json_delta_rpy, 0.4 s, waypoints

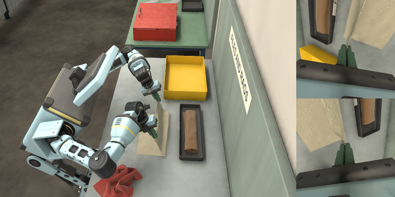R 558 -147 134, 46 0 -89, 89 1 46, 2. L 558 142 131, 45 0 -89, -89 -1 -45, 2. Base. Camera 655 -1167 1276, -9 75 -65, 99 10 -3

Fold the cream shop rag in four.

{"right": {"position": {"x": -34.7, "y": 0.0, "z": -22.7}, "rotation": {"roll": 0.0, "pitch": -2.6, "yaw": 0.0}, "grip": 0.00}, "left": {"position": {"x": -33.8, "y": -1.0, "z": -22.5}, "rotation": {"roll": 0.1, "pitch": -2.6, "yaw": 0.0}, "grip": 0.00}, "base": {"forward": 0.7, "left": 0.0, "turn_left": 0.0}}
